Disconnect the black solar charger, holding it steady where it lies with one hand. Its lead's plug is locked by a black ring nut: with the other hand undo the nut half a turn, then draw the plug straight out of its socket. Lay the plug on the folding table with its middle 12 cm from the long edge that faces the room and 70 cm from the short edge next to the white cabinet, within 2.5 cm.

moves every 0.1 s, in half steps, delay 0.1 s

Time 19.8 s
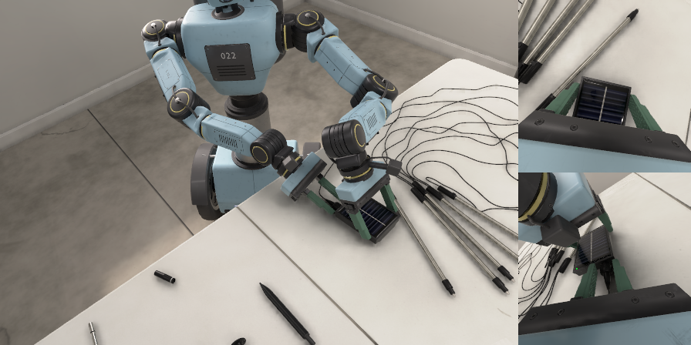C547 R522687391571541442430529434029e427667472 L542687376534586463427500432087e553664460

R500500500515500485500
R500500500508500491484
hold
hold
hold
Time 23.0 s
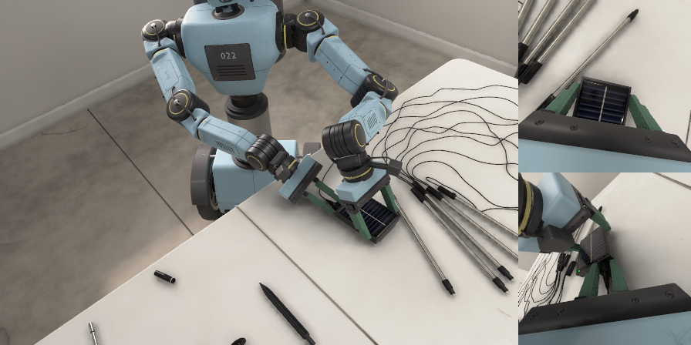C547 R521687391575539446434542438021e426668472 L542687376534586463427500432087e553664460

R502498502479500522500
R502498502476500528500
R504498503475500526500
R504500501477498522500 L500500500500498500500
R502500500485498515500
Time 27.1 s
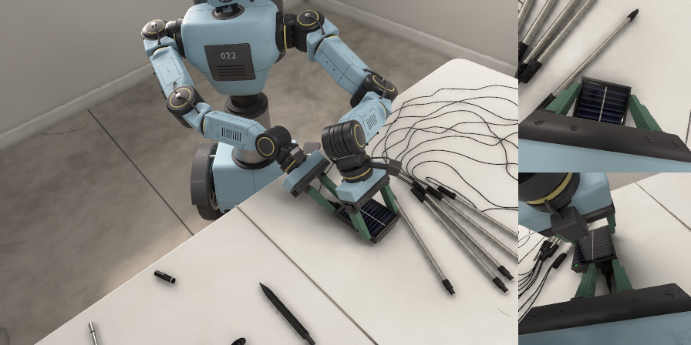C547 R522687391565542437428509431029e427665471 L542687376534586463427500432087e553664460

R498500500524500472500
R496500499523500476500
R498500498518500481500
R500500498511500488500
R502502500505500493484
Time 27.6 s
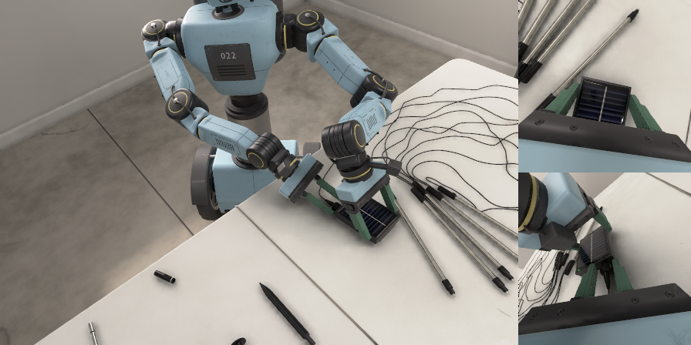C547 R521687391574539446433539437029e426667472 L542687376534586463427500432087e553664460

R502502502502500498500
hold
hold
R502500500497500504500
R502500502490500510500
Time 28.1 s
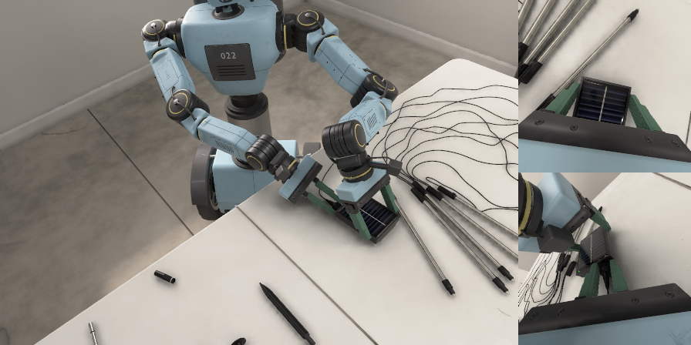C547 R521687391575538446434542438020e426668472 L542687376534587463427500432087e553664460

R502498502482500519490
R502498502477500526500
R502498502476500528500
R504498503477498524500
R502500502482498519500
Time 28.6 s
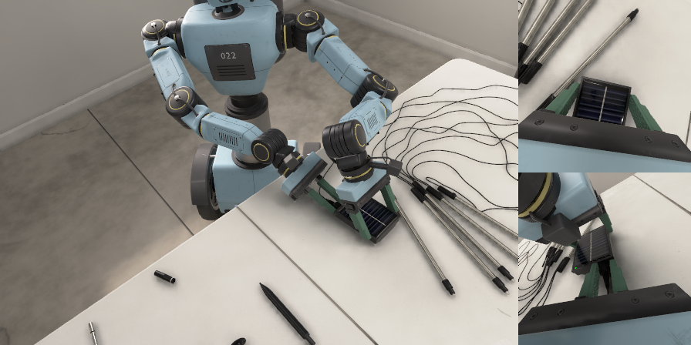C547 R522687391567542439428518433020e426665471 L542687376534587463426500432087e553664460

R502500502489500512500
R502498502495500505500
hold
R502500500500498500500
hold
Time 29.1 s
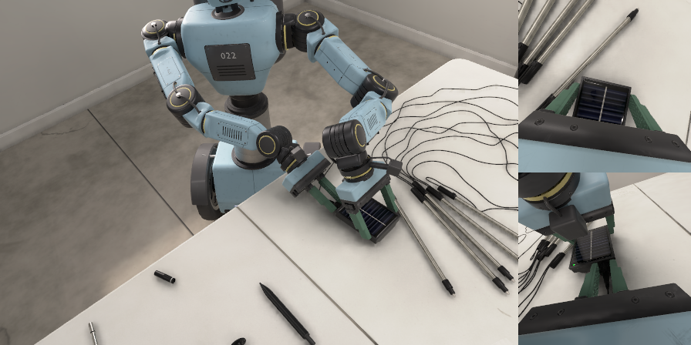C547 R522687391563542435427504432020e427664471 L542687376534587464426500432087e553664460

hold
hold
R499500504
R497498507
R494500511
R493500513
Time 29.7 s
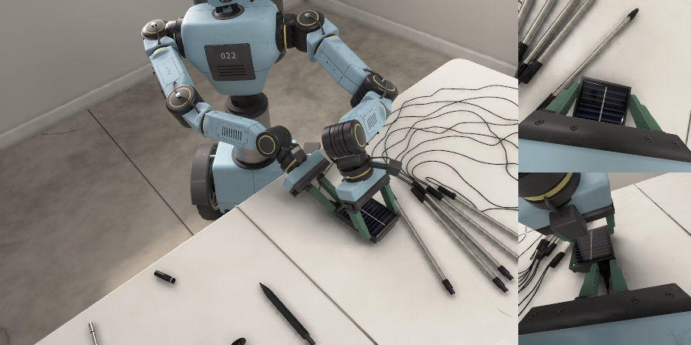C547 R521687391563542435427504432020e426664471 L541687376534587464426500432087e553664460

R492500511
R492500509
R490500508
R491500506
R495500505
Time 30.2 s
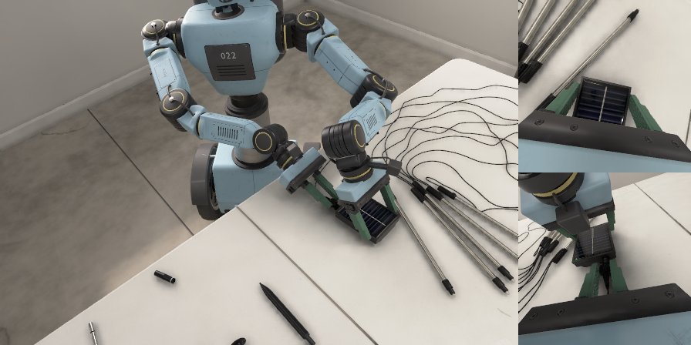C547 R519687394564542436428504431020e421666470 L542687376535586463427500432087e553664460

hold
R498500500
hold
hold
R497496504500502500500 L501500494500508500500e508490502
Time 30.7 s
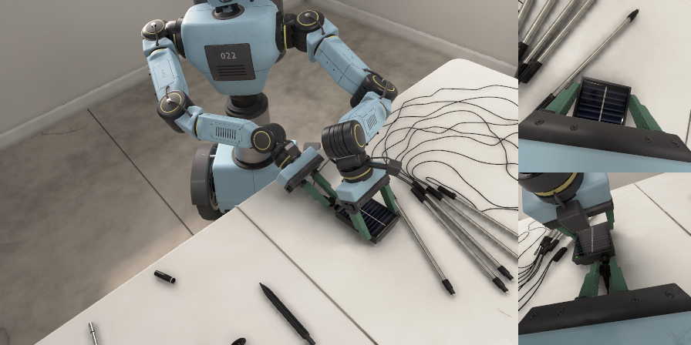C547 R519687395564542436428504431020e420667470 L542687376535586463427500432087e553664460

R494490509500506502500 L505498487500518500500e517484507
R495486515498508502500 L508498479500528500500
R498484520498508502500 L511498476500534500500
R502488523500508502500 L512498478500536500500
R508492524500508502500 L514498478500534502500
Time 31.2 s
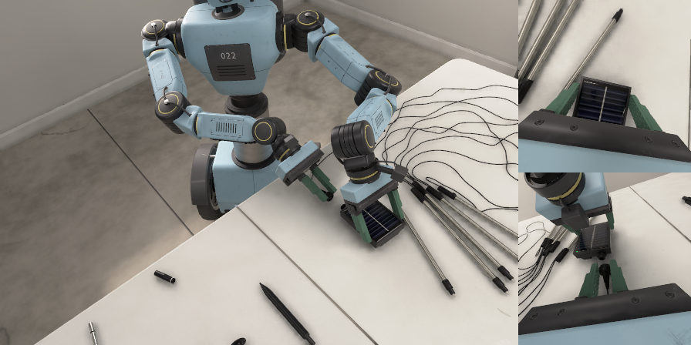C547 R518684398560542432424503435020e418667469 L543687372527587458415501447087e556661461

R511496525500508502500 L514498482500532502500
R511500525500508502500e510490500 L513498486498528500500
R514504523498508502500e511480498 L510500490498520500500
R513508519498508502500e510480500 L505502493500512500500
R511514514500508502500e514488503 L502500498500506500500
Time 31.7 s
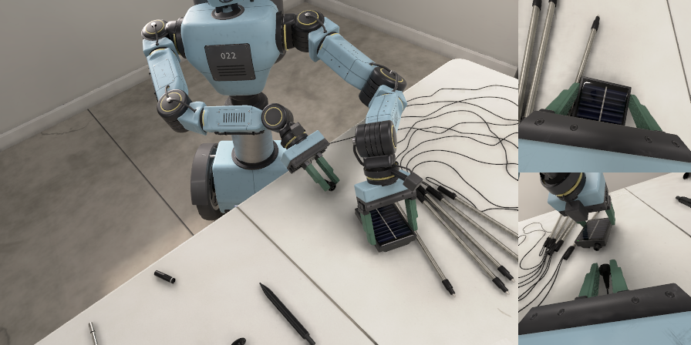C547 R520684404554542427419501441020e420666469 L547687367514586452404500472087e559661463

R508516510500506502500e514492503 L500500500
R505514507500504500500e508496502 L502500500
R500510502500504500500e502492500
hold
hold
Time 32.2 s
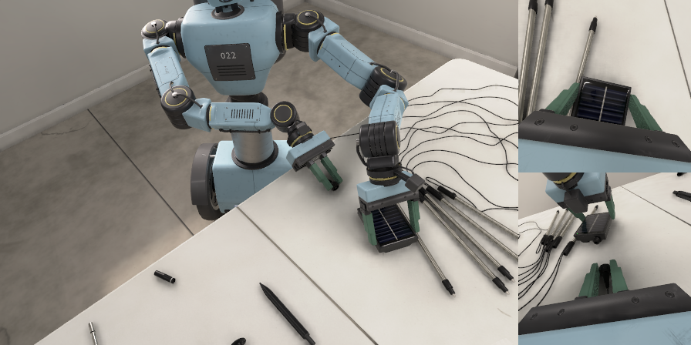C547 R522687407549542424416500445020e423663470 L547687367513587452403500475087e559660463

hold
R500500500500500500516 L500500500500500500510
hold
hold
hold
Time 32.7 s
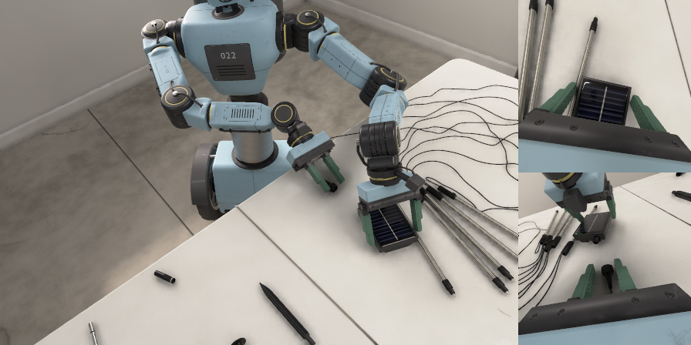C547 R522687407549542424416500446036e423663470 L547687367513587452403500474097e559660463

R500498500500500500514 L500496500
R497482504 L500480502
R495462507 L501458504
R488444518 L504436513
R482434529 L508426522
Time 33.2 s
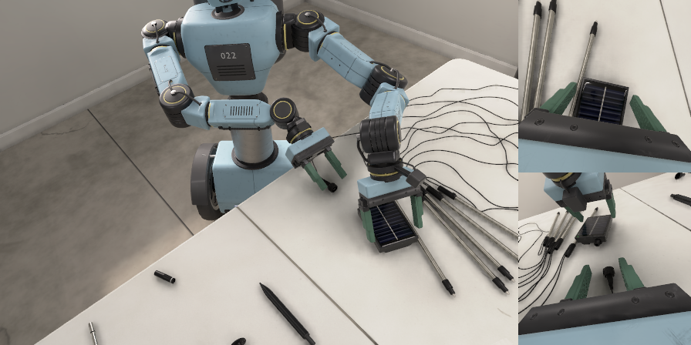C547 R521683407549542424416500446050e422661469 L547683367513587452403500475097e559658462

R479438533 L511430529
R480448531 L510442531
R485464524 L509462526
R491478517 L507476518
R495490507 L502490509
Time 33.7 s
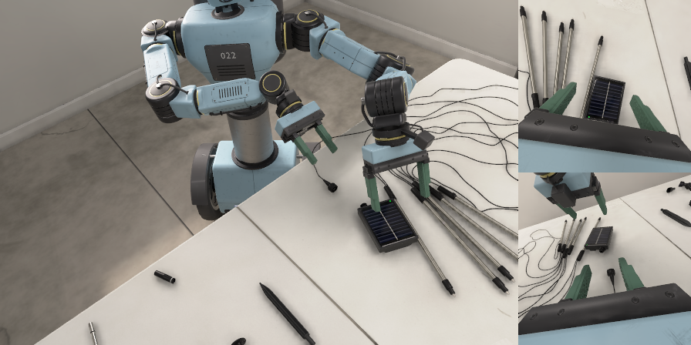C547 R516669415549542424416500446050e415654467 L550666374513586451403500474097e563652465

hold
hold
R502500500
L500500500
hold
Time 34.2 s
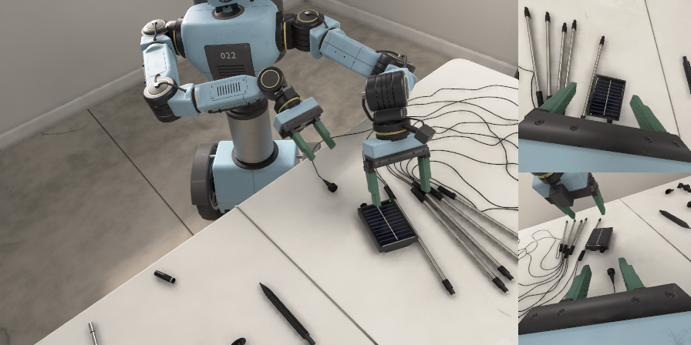C547 R516667416549542424416500446050e415654467 L550665375513587452403500474097e564652465

hold
hold
hold
hold
hold
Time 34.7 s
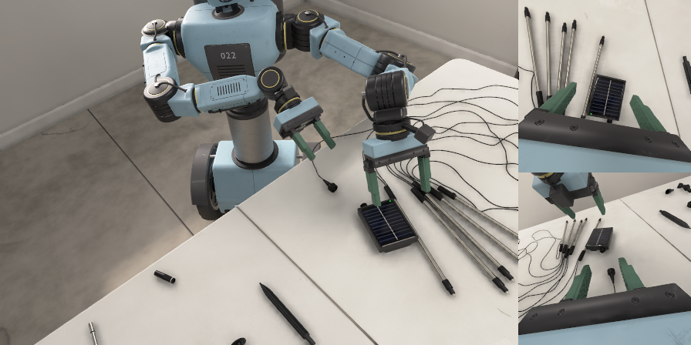C547 R516667416549542424416500446050e415653467 L550665375513587452403500474097e564652465

hold
hold
hold
hold
hold
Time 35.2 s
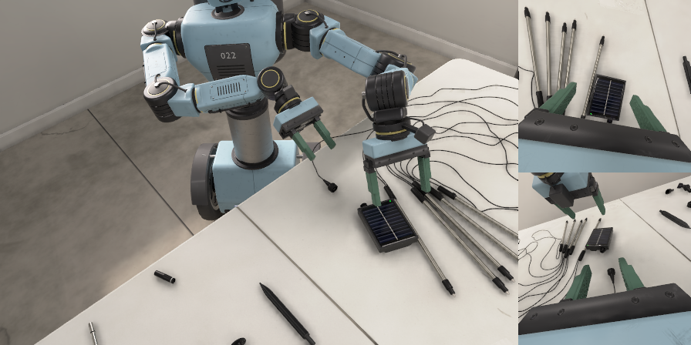C547 R516667416549542424416500446050e415653467 L550665375513587452403500474097e564652465

done
